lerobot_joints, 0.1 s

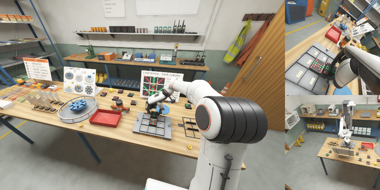R joints -9 19 95 14 79 -118, 567 203 83, -4 -7 -100, 0 100 -7, 31, tips 21 31 177, 21 103 177, 9 64 89, -15 61 79, -31 60 72. Torso joints 453. Base. Camera 27 177 655, 79 18 -59, 23 -97 0
{"j1.pos": -9.2, "j2.pos": 19.1, "j3.pos": 95.2, "j4.pos": 14.2, "j5.pos": 78.5, "j6.pos": -117.5, "grip.pos": 23, "thumb_x.pos": 20.7, "thumb_y.pos": 31.2, "thumb_z.pos": 176.7, "index_x.pos": 20.9, "index_y.pos": 103.0, "index_z.pos": 177.4, "middle_x.pos": 8.9, "middle_y.pos": 63.9, "middle_z.pos": 88.6, "ring_x.pos": -14.7, "ring_y.pos": 60.8, "ring_z.pos": 79.2, "little_x.pos": -31.3, "little_y.pos": 59.8, "little_z.pos": 72.0, "t1.pos": 453.4, "forward.pos": 0.0, "left.pos": 0.0, "turn_left.pos": 0.0}

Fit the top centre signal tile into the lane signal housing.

{"j1.pos": -9.1, "j2.pos": 20.0, "j3.pos": 95.8, "j4.pos": 15.2, "j5.pos": 77.0, "j6.pos": -118.0, "grip.pos": 12, "thumb_x.pos": 21.4, "thumb_y.pos": 45.5, "thumb_z.pos": 174.3, "index_x.pos": 22.6, "index_y.pos": 88.9, "index_z.pos": 174.7, "middle_x.pos": 8.9, "middle_y.pos": 64.0, "middle_z.pos": 88.5, "ring_x.pos": -15.1, "ring_y.pos": 61.3, "ring_z.pos": 78.7, "little_x.pos": -30.4, "little_y.pos": 59.3, "little_z.pos": 72.5, "t1.pos": 453.4, "forward.pos": 0.2, "left.pos": 0.1, "turn_left.pos": 0.0}
